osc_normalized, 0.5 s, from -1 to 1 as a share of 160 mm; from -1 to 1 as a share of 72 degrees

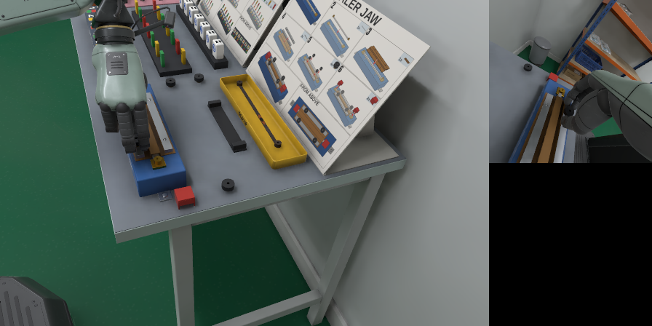R 531 -102 876, 0 0 -100, -34 -94 0, 25, tips 19 35 148, 31 79 150, 8 79 150, -14 51 69. Base. Camera 375 -690 1361, 42 61 -68, 86 -51 7

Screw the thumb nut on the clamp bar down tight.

[-0.013, 0.003, -0.001, 0.002, -0.003, 0.623, 0.56, 0.000, 0.000, 0.000, 0.000, 0.007, 0.000, 0.000, 0.000, 0.000, 0.008, -0.011, 0.049, 0.000, 0.000, 0.000]
